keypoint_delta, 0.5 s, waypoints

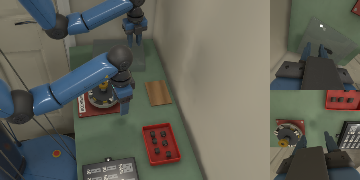R -25 776 588, -1 100 0, 40 0 -92, 60. L 23 798 944, 0 100 0, -93 0 -36, 28. Base. Camera 908, 3 76 64, 100 -3 0

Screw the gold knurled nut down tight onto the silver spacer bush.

done
